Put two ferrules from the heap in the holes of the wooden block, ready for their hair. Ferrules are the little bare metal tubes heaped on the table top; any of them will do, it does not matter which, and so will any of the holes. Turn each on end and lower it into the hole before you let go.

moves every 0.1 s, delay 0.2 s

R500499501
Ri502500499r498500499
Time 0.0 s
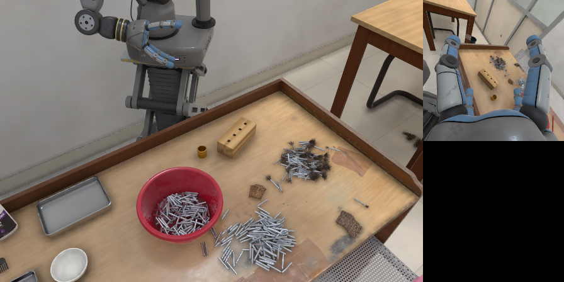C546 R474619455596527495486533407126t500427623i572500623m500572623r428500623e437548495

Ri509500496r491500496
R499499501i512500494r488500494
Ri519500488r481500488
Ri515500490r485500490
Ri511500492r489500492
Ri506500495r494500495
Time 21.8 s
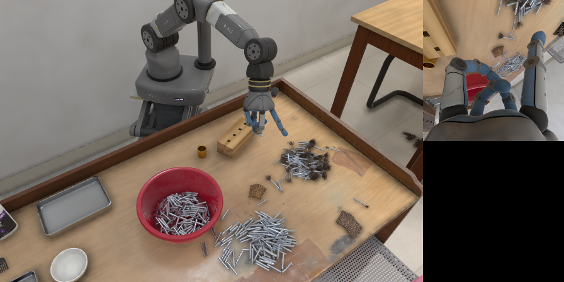C546 R533664412500589455515456412000t500482612i579500621m500494610r517500579e488605489

R499496517500488514500i501500500
R498498517500488514500
R498499517500489515500i501500500m500499500
R499499517501488515500i501500500
R498499517501488515500i501500500
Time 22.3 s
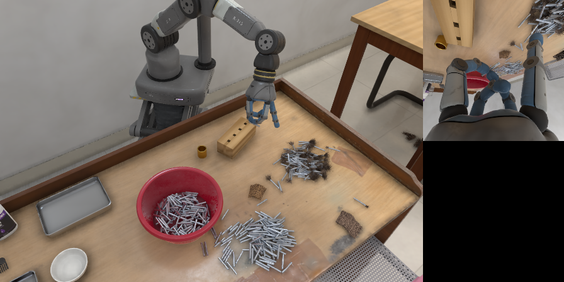C546 R532663421486587454546464419000t500482613i577500622m500494609r517500579e490603493

R498499516500488515500
R499500516500488515500
R498501516500488515500
R498502516500489515500
R498503516500489515500
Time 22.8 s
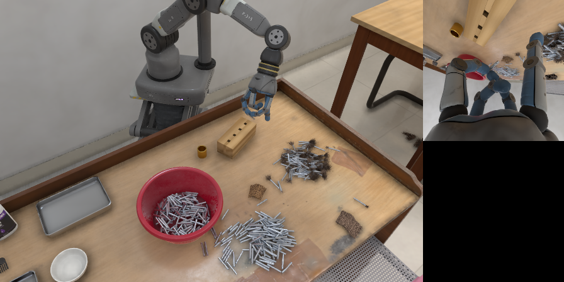C546 R532663429472582449571482432000t500482612i577500622m500494610r517500579e493602498

R498504516501488514500
R498504515501488514500i501500500
R498506514500490513500
R499509514500492510500
R498512513500494507500
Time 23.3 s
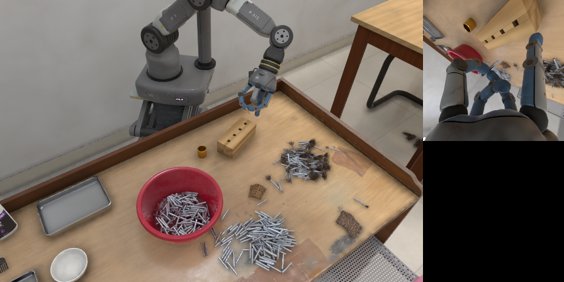C546 R531665437463573443586504449000t500481613i577500623m500494610r517500579e495602503

R498513509
R498513506
R499509503500500500500
hold
hold
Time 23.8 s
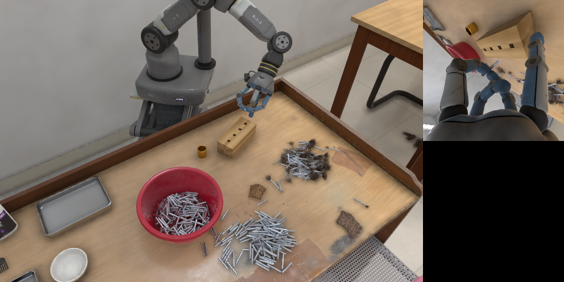C546 R530672443460569439589514457000t500482613i577500622m500494610r517500579e498602505

hold
hold
hold
R500498500
hold
hold
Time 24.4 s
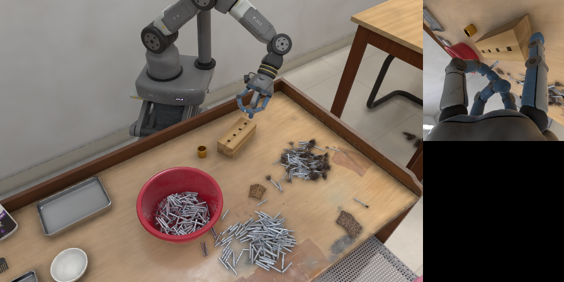C546 R530673443460569439589514457000t500482612i577500622m500494610r517500579e498603505

hold
R499503502
R499507504
R500509505
R499509505500500501500
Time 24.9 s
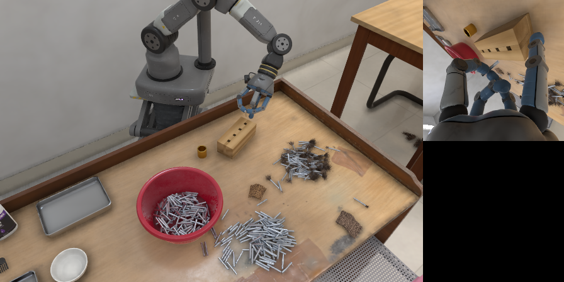C546 R530673443460569439589514457000t500482613i577500622m500494610r517500579e498603505

R499508503
R499507502
R500505501
R499504501
R499502501
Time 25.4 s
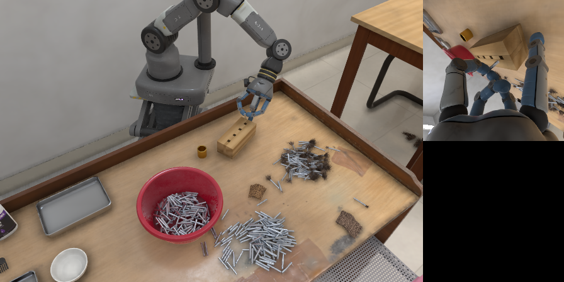C546 R531678445460568439589515457000t500482612i577500622m500494610r517500579e500605505

hold
hold
hold
R499500499501500500500
R499501497501500501500
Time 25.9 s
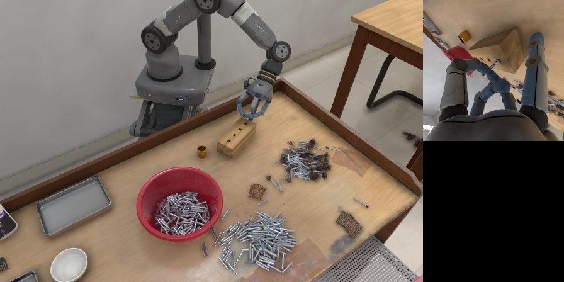C546 R531680445460568439589515457000t500481613i577500622m500494610r517500579e500605505

R499502496
R499501497
R499500498
R499500498
R499501499502500499500
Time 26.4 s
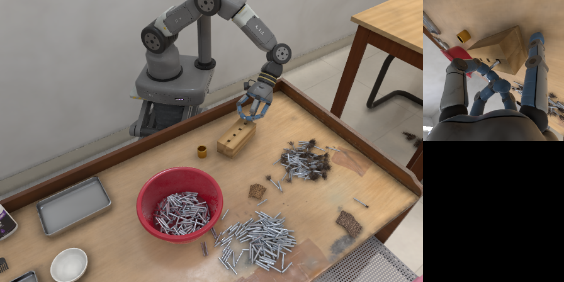C546 R530681443459569440589516457000t500482613i577500622m500494610r517500579e501606504

R500501501504500498500
R500501502504501498500
R500501502504501498500
R500501502504501498500
R500501502504501498500
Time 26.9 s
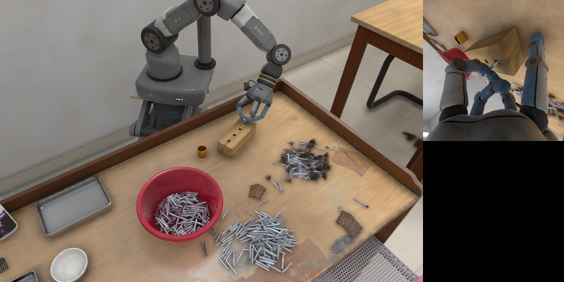C546 R531682443460572443589516458000t500482612i577500622m500494610r517500579e500606503

R500501502505501497500
R500501502506501497500
R500501502506501497500
R500502501506501497500
R500502501506501497500
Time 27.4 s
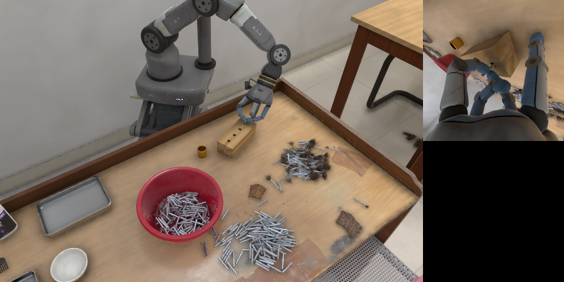C546 R531683444462578451589516458000t500482613i577500622m500494610r517500579e499606502

R499501501506501497500
R499500501
hold
hold
hold
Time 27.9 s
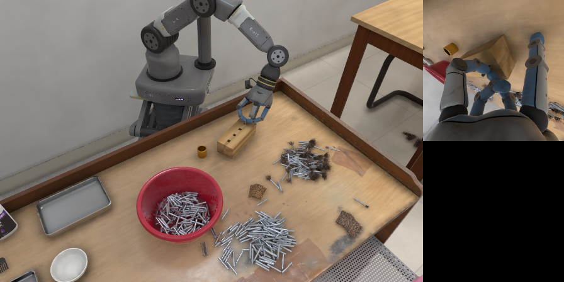C546 R531685444466585459589516458000t500482612i577500622m500494610r517500579e498606500

Rt500499500i501500500m500502501
Rt500499500
Rt500500501
Rt500501500i501500500m500501501
Ri501500500
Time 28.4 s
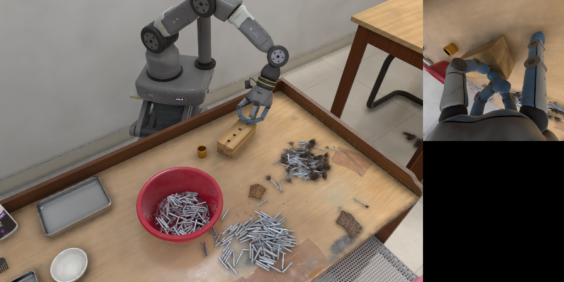C546 R531685444466585459589516458001t500481612i578500622m500495611r517500579e498606500

hold
Ri501500500
hold
hold
R499495501t500501499i516500489m500520499r470500540
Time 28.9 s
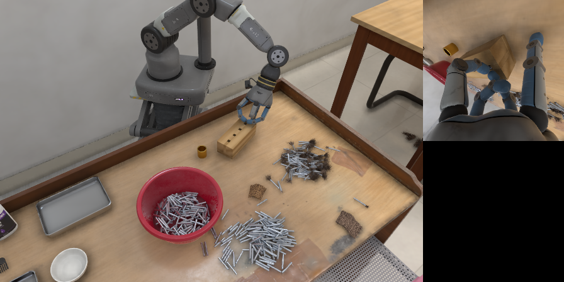C546 R531685444466585459589516458001t500482612i577500622m500496612r517500579e498606500

R499491501r411500544
R500487501r396500526
R500484501i507500495
R500481502i505500495
R500480503t500499500r485500491
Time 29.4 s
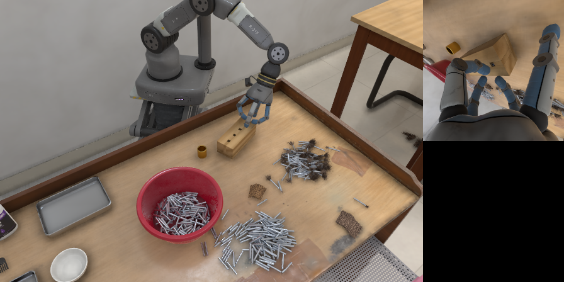C546 R531682444466585459589516458017t500484612i591500613m500514611r452500629e497605500

R500479503i503500497r490500492
R501479504r491500493
R501481504i503500497
R501484504i503500497
R500490503
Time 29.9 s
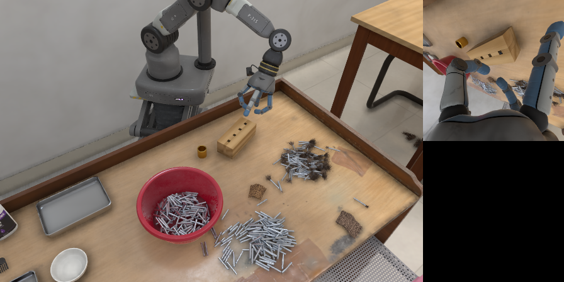C546 R532672446466585459589515458020t500483612i594500611m500516611r407500611e495602502

hold
hold
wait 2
Ri503500498
Ri496500503r509500507
Ri495500504r511500509
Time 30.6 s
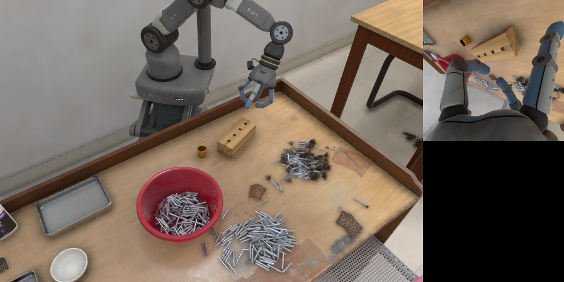C546 R532667447466585459589516458020t500483612i593500611m500516611r403500608e495601503

Ri492500506r513500510
Ri493500505r514500509
Ri495500503r514500508
Rr515500507
Ri497500501r515500506
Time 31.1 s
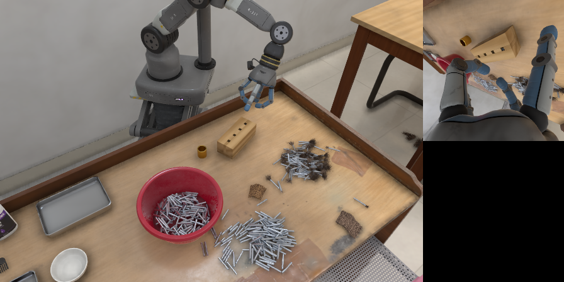C546 R532668447466585459589516458020t500483612i587500616m500516611r417500619e495601503

Ri497500501r515500505
Rr516500504
Rr516500503
Rr516500502
R500498500500501499500r516500501
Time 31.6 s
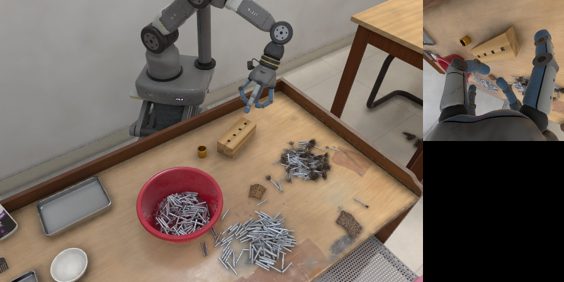C546 R532668447466585459589516458020t500483612i581500619m500516611r439500628e495601503

R499496499500503497500r516500500
R499495498500507494500r516500499
R498494496500510491500r516500498
R498494492499511489500t500500499r516500497
R498495489499512488500r515500496
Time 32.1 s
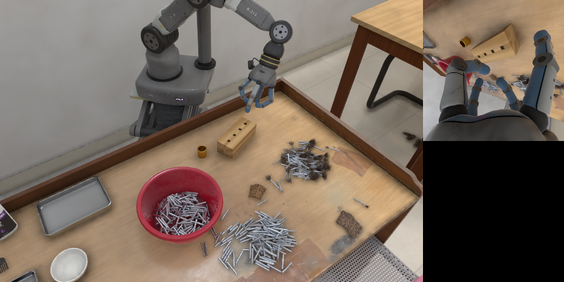C546 R532667446467586461587512453020t500483612i581500619m500516611r463500630e494600503

R498496487499513488500r515500496
R498497486499513487500r514500495
R497497485499513487500r514500494
R497498484500514487500r514500493
R498499484499514487500r513500492
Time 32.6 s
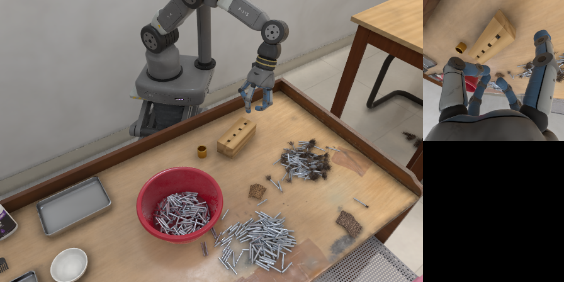C546 R532665440479591466575493434019t500483611i581500619m500516611r485500624e490599500

R497499483499513487500r512500492
R497499483499513488500r512500491
R497500482499513488500r511500490
R497501482499513487500r511500490
R497500482499513487500r509500490
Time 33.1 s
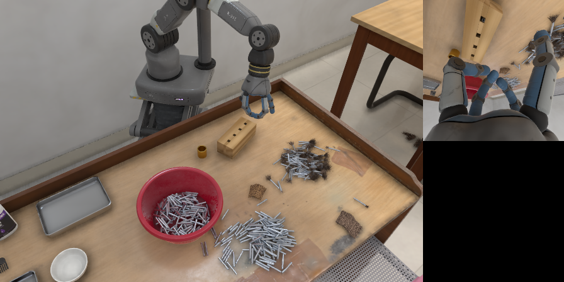C546 R531665430493595468552477418019t500483611i581500619m500516611r505500613e486599496

R497501482499513487500r506500492
R498502481499514487500r503500494
R498501481499514487500r502500495
R498501481499513487500r501500495
R497502481499513487500r501500495
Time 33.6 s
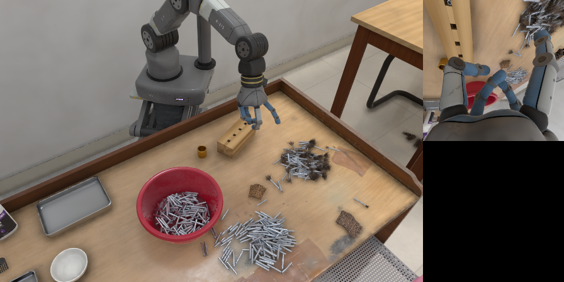C546 R530666420507594467523466409019t500483611i581500619m500516611r517500600e483600491

R497503481499513487500r501500495
R497503481499513488500r501500495
R497504480499513488500r500500495
R497504480499513487500r500500495
R498504480499514487500r500500495
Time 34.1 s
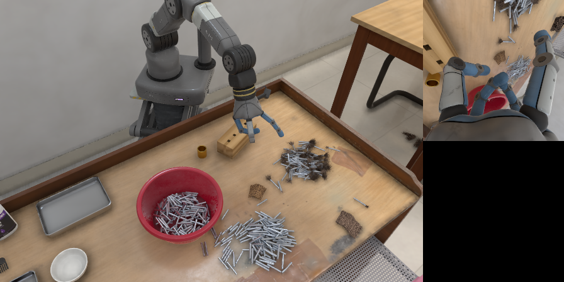C546 R529668409520590462491464407019t500483611i581500619m500516611r518500592e480602486

R498505480499514487500r500500495
R498506480499513487500r500500495
R497506480499513487500r499500495
R497507480499513488500r499500495
R497507480499514488500r499500496
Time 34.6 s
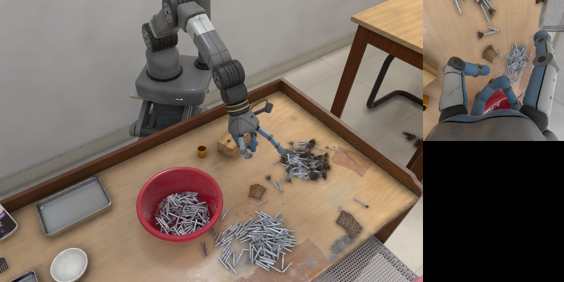C546 R528671397531584455460469414019t500483611i581500619m500516611r518500585e478606481

R498508480498514487500
R498510480498513487500
R498512480499513488500
R498513481499512489500
R498515483499509491500
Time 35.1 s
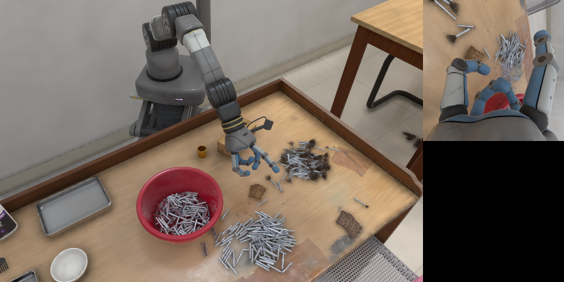C546 R527676385537575445433480428020t500483611i581500619m500516611r517500579e478612476

R498517485499506494500
R499518490
R499515495
R499508499
hold
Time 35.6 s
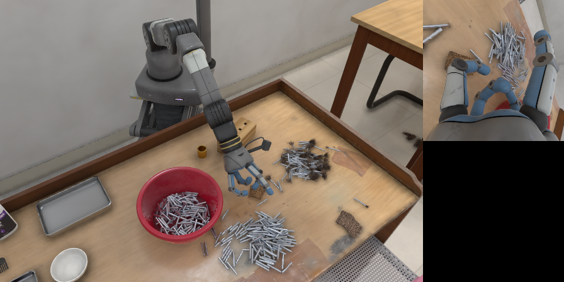C546 R526685376538569439421489439019t500483611i581500619m500516611r517500579e478622470

hold
hold
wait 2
R502500495
R504501489
R505503487500500499500
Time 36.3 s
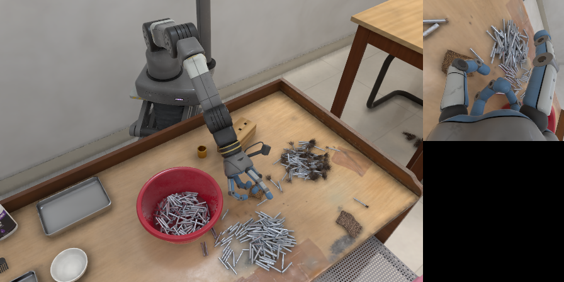C546 R526688376538569439422489439020t500483611i581500619m500516611r517500579e479623469

R505504487
R504507488499500499500
R503509491498501499500
R502509494
R502508497499500499500
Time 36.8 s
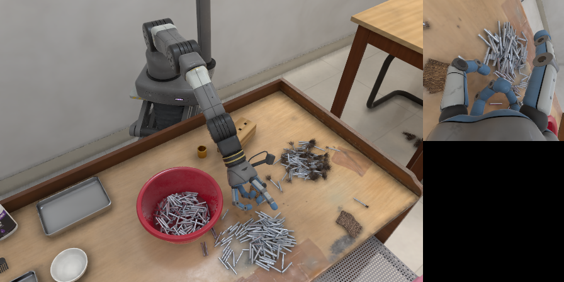C546 R529690369539569439421490439019t500483611i581500619m500516611r517500579e480636465

R500508499
R499507500499500499500
R500504501
R500503502
hold
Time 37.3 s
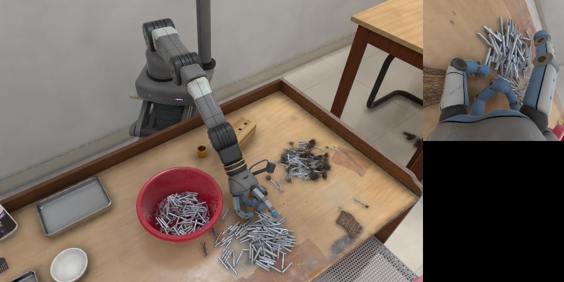C546 R530696367539567437421490440019t500483611i581500619m500516611r517500579e480644464

R499499501
hold
hold
hold
R499500501
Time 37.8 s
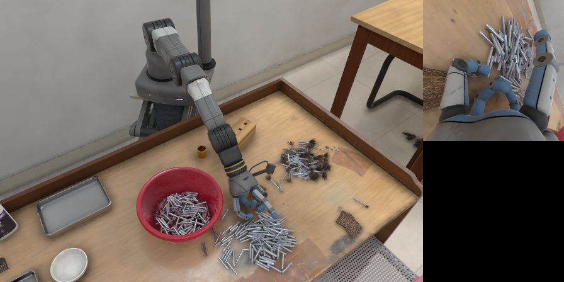C546 R530697367540567437421490440019t500483611i581500619m500516611r517500579e480645464

hold
hold
Rr500500501
hold
R500499500
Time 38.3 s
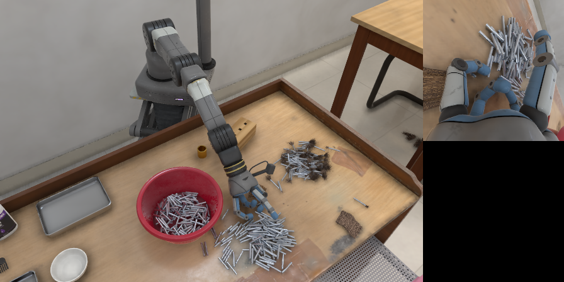C546 R530697367540567437421490440019t500484611i581500619m500516611r517500579e480645464

R502498499
hold
hold
Rr500500499
hold
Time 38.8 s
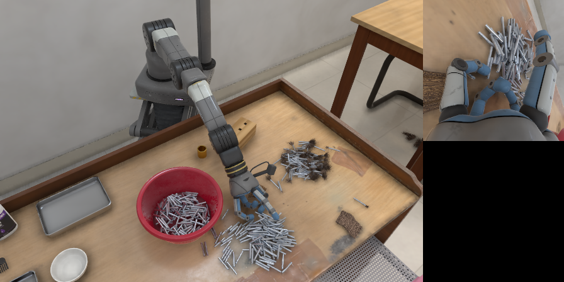C546 R530697366540567437421490440019t500484611i581500619m500516611r518500579e481648464

hold
Rm500497501
hold
Rm500497500
Rm500497500
Rm500497500
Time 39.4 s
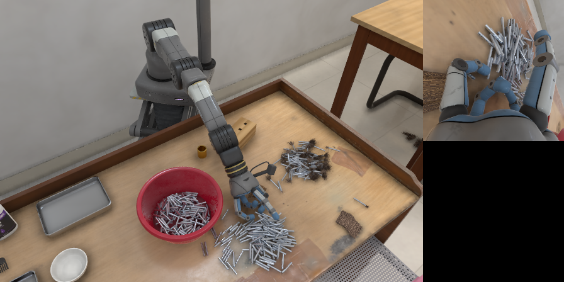C546 R531697366540567437421490440018t500484611i581500619m500515612r517500579e481648464

Rm500497500
Rm500497500
Rm500497500
Rm500497500
Rm500497500
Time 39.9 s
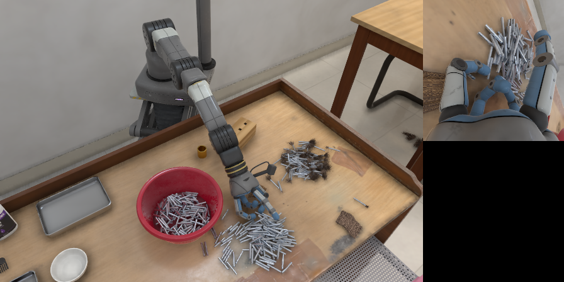C546 R531697366540567437421490440014t500484611i581500619m500511612r517500579e481648464

Rm500497500
Rm500496500
hold
Rm500496500
R499498502m500496500
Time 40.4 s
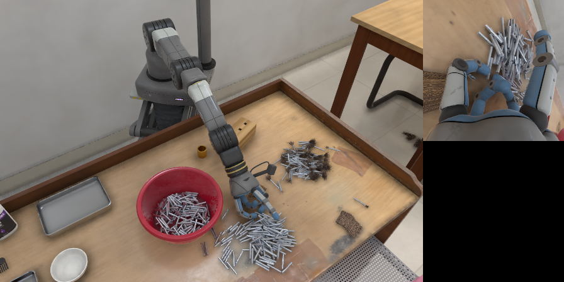C546 R531697366540567437421490440010t500483611i581500619m500506612r517500579e481648464

hold
Rm500496500
hold
Rm500496499
Rm500496498
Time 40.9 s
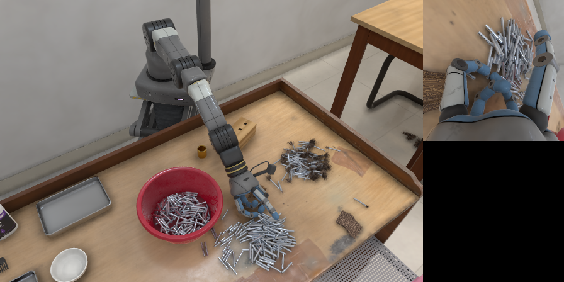C546 R530697366540567437421490440005t500483611i581500619m500501612r517500579e481647464

Rm500497499
Rm500497499
Rm500497499
hold
Rm500497498
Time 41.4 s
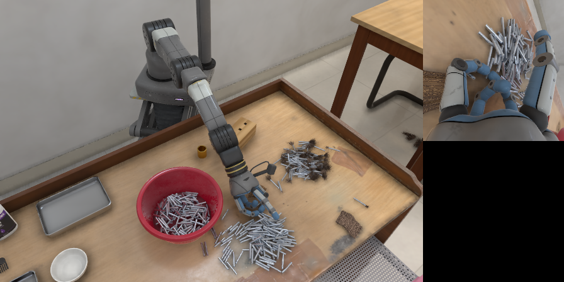C546 R530697366540567437421490440001t500483611i581500619m500497611r517500579e481647464

Rm500496497
hold
Rm500496496
hold
hold
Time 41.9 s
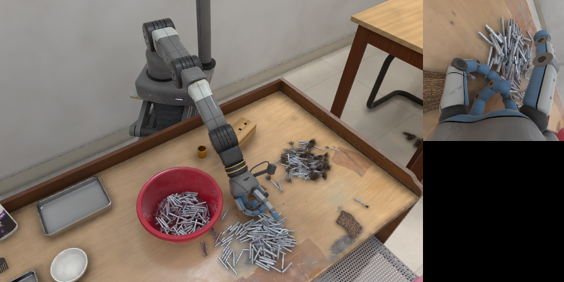C546 R530697366540567437421490440000t500482611i581500619m500496611r517500579e481647464

hold
hold
hold
hold
hold
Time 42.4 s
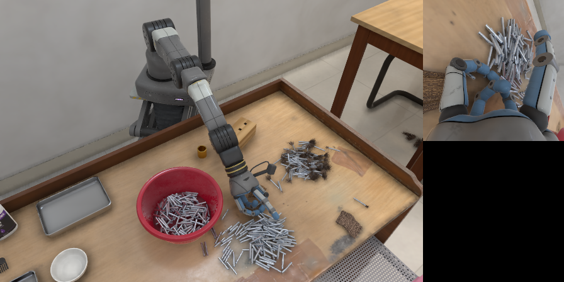C546 R530697366540567437421490440000t500482611i581500619m500495610r517500579e481647464

hold
Rm500497498
hold
hold
hold
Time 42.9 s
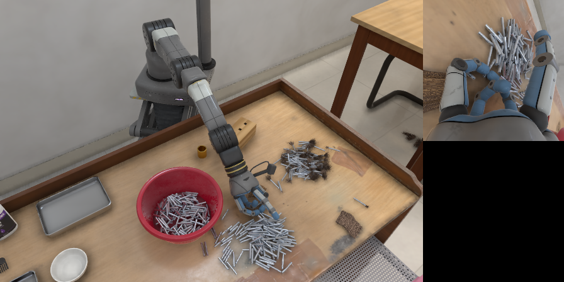C546 R530697366540567437421490440000t500482612i581500619m500495610r517500579e481647464

hold
hold
hold
Rm500496497
hold
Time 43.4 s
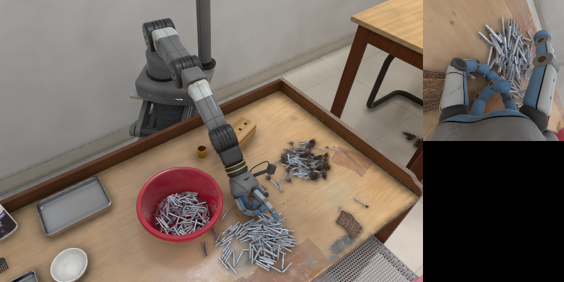C546 R530696366540567437421490440000t500482612i581500619m500495610r517500579e481647464

hold
R500494502m500498498
R499489502
R499483504
R498479506m500498498
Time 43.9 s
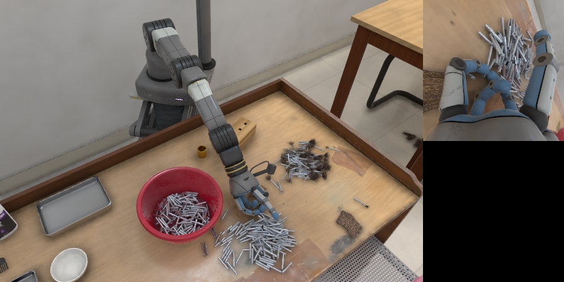C546 R531696366540567437421490440000t500482612i581500619m500495610r517500579e481646464

R498475509501501500500
R497474512503503499500
R497475514506506497500
R496478515509509496500
R496481516511511496500
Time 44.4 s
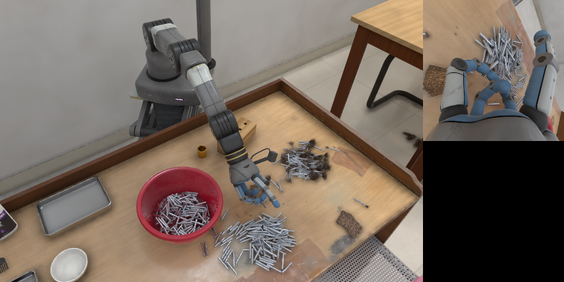C546 R530685370539568437420491441000t500482612i581500619m500494610r517500579e480632467

R496483516512511495500
R496485515511510495500
R497488514510509496500
R498489512508508496500
R498491510507507497500
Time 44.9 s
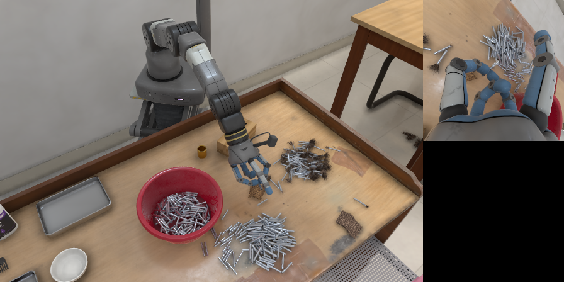C546 R528676377535576444410509457000t500482612i581500619m500494610r517500579e480622471

R498495507
hold
hold
hold
R498494508503504497500m500499500
